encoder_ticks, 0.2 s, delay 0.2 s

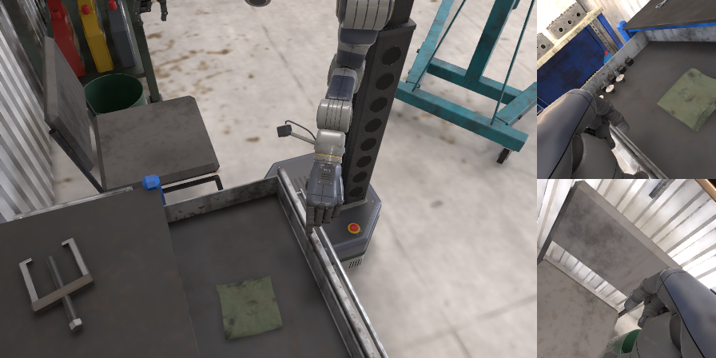R joints 73 37 -56 107 38 -86 -3, 473 -350 940, 1 0 -100, 100 4 1, 35, tips 15 12 125, 15 81 125, 7 44 74, -10 40 66, -21 39 60. L joints 66 -22 -11 126 -7 -56 11, 277 456 862, 17 15 -97, -41 -89 -21, 33, tips 15 -14 125, 15 -79 126, 6 -43 74, -10 -40 66, -21 -39 60. Torso joints 593. Camera 544 932 1664, -21 -60 -77, -94 33 0
2876,2467,1413,3263,2484,1072,2018,35,15,12,125,15,81,125,7,44,74,-10,40,66,-21,39,60,2794,1801,1919,3486,1963,1411,2172,33,15,-14,125,15,-79,126,6,-43,74,-10,-40,66,-21,-39,60,593

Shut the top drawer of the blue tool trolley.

2875,2467,1413,3263,2484,1072,2018,35,15,12,125,15,82,125,7,44,74,-10,41,66,-21,39,60,2836,1747,2126,3530,2187,1335,1929,33,15,-13,124,15,-79,126,6,-44,73,-10,-40,66,-21,-39,60,593
